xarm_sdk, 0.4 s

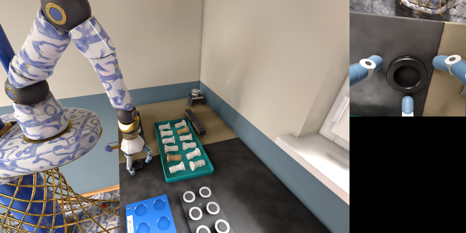R 366 -53 796, 0 0 -100, 28 96 0, 76, tips 0 -46 146, 40 23 146, -40 23 146. Base. Camera 470 -600 1354, 10 84 -53, 99 -14 -3
arm.set_servo_cartesian([366.0, -53.0, 795.8, 179.8, 0.1, 164.0])
arm.set_gripper_position(453)
arm.move_thumb(0.0, -45.9, 146.2)
arm.move_index(39.6, 23.2, 146.1)
arm.move_middle(-39.5, 22.7, 146.4)
base.move(0.0, 0.0, 0.0)

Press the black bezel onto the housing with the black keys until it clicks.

arm.set_servo_cartesian([366.2, -53.1, 795.0, 179.8, 0.2, 164.1])
arm.set_gripper_position(401)
arm.move_thumb(0.0, -40.9, 146.2)
arm.move_index(35.6, 20.3, 146.1)
arm.move_middle(-35.5, 20.7, 146.4)
